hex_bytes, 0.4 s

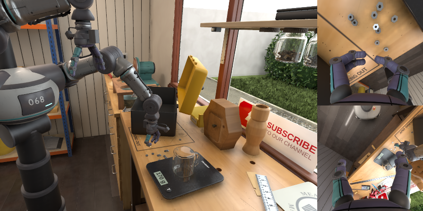R -183 104 510, 0 100 0, 46 0 89, 83, tips 0 -50 96, 8 49 97, -8 49 97. L -14 428 660, 0 100 0, -51 0 -86, 13, tips 0 13 84, 8 -11 84, -8 -12 85. Camera 462, 1 37 93, 100 -3 0

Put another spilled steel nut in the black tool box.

8008008008008008000008008008008008008008008008008B48978FB8017FD58ED7E800800800800800800800800800
